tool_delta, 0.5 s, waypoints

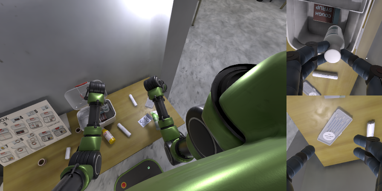R 90 773 504, -12 97 22, -94 -4 -33, 63, tips 0 -41 145, 12 39 147, -12 39 147. L -278 767 450, 0 100 0, -57 0 82, 15, tips 0 16 144, 12 -15 146, -12 -16 146. Base. Camera 946, 0 84 54, 100 0 0

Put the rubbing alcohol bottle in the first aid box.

R500500500500500500499i500500500m500500500 L500499544500500500486t500478489i500519492m500521490 B500500500
